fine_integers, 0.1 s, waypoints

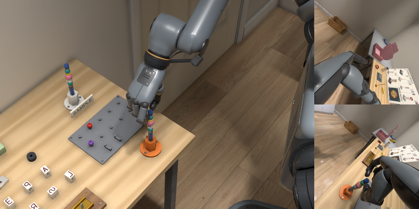R 470 22 153, 1 0 -100, 30 95 0, 9, tips 17 28 107, 25 64 109, 6 44 75, -13 40 66. L 245 505 342, 95 -18 -26, -7 -92 39, 96, tips 17 13 122, 29 -106 123, 6 -107 125, -18 -107 121. Base. Camera 227 724 1099, 19 -60 -77, -95 -30 0
46971,2204,15326,4786,30979,-13,923,1670,2793,10698,2548,6364,10863,560,4369,7484,-1311,4018,6642,24490,50528,34233,22321,2518,16353,9600,1684,1262,12196,2906,-10596,12350,560,-10688,12460,-1799,-10703,12098,0,0,0

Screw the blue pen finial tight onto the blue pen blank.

46837,2357,15299,-5765,30867,2,989,1671,2786,10698,2521,6371,10858,560,4371,7495,-1329,3989,6553,24562,50461,34253,22332,2514,16353,9600,1683,1261,12197,2906,-10594,12350,560,-10686,12460,-1799,-10705,12098,84,4,2
